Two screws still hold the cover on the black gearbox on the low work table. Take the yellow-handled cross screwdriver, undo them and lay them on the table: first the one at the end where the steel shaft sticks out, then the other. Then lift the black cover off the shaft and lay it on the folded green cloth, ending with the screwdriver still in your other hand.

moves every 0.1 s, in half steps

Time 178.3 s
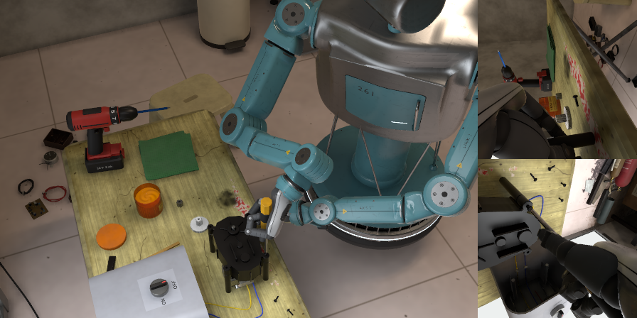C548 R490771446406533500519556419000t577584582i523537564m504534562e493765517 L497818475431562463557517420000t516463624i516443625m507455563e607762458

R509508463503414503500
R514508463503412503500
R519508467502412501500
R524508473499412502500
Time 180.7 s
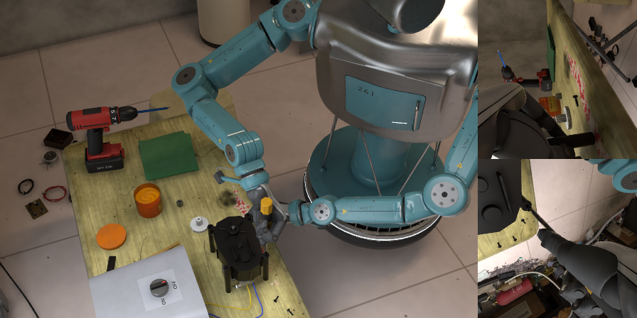C548 R503770431471533410582557495000t577584582i523538564m504534562e465746536 L497818475431562463557517420000t516463624i516443625m507455563e607762458

R466500511500586500500
R466498516500588500500
R470498525500588500500
R472498531500590500500
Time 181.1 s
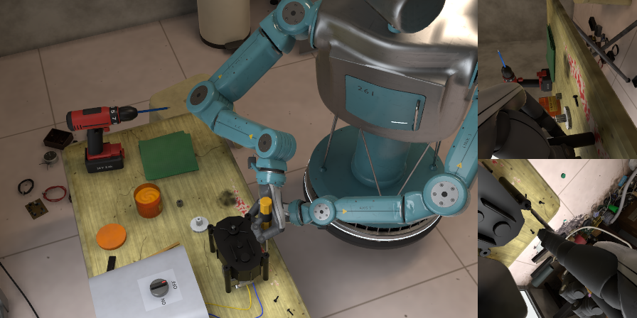C548 R494770436424533444564556447000t577584582i523538564m504534562e474756530 L497818475431562463557517420000t516463624i516443625m507455563e607762458

R478500534500590500500
R485500534502588501500
R492500535502582501500
R499500533502576501500e571514444
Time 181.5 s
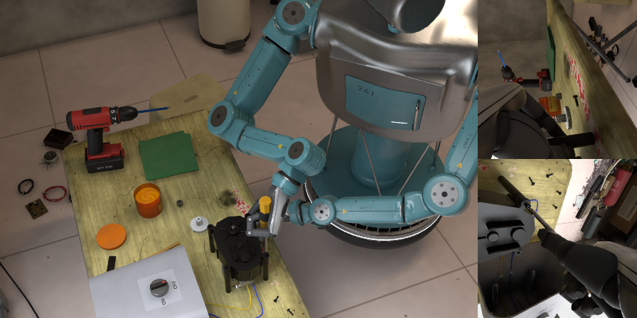C548 R490770445406533497522555420000t577584582i523538564m504534562e487761518 L497818475431562463557517420000t516463624i516443625m507455563e607762458

R501502527503558500500e573526464
R503506515503530500500e548522485
R501508506e520510498
R502508501503502503500
